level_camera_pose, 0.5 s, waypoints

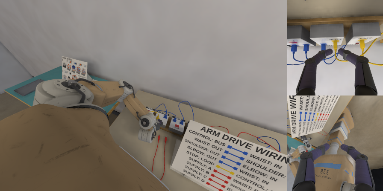R 421 246 -119, -39 91 15, 8 19 -98, 28, tips 0 -23 146, 0 22 146. L 94 607 384, 35 58 74, -91 1 42, 13, tips 0 16 144, 0 -14 145. Base. Head 50 44. Camera 1526, 0 69 72, 100 0 0
R605561220461591515508519402028t500500500i500500500 L523652346535558574409501542013t500500500i500500500 B500500500 E500500

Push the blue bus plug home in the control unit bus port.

L521647342536558574410501543023t500504502i500495502 E499500
